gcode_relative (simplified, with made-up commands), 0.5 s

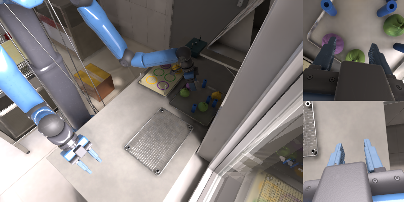R 500 -248 146, 57 0 -82, 0 -100 -1, 42. L 615 417 86, 35 18 -92, 43 -90 -2, 68. Base. Camera 821 -302 848, -35 50 -79, 82 57 -1

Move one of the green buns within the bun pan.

T2 G91 G1 X88.8 Y-58.6 Z0.0 A-0.1 B-1.7 C12.5 S67.8
